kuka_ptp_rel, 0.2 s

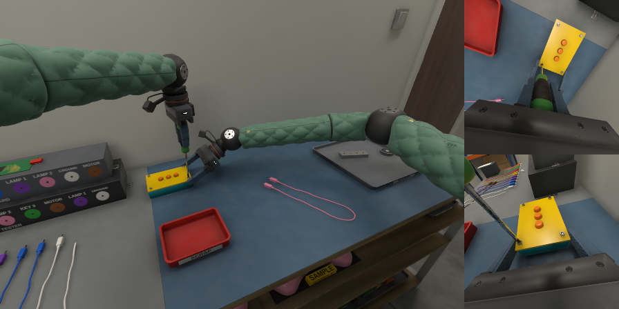R joints 91 35 -99 86 -38 34 -61, 912 23 32, 13 87 -47, 99 -15 0, 100. L joints 120 21 -115 80 119 -82 142, 874 28 184, 0 0 -100, 100 0 0, 29. Torso joints 455. Base. Camera 267 210 487, 74 -44 -51, -53 -85 -4

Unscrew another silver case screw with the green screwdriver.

R: GRIP(87.6)
L: PTP_REL {A1 0.74, A2 -0.42, A3 -1.28, A4 -0.11, A5 0.93, A6 0.77, A7 10.89}
L: GRIP(10.4)
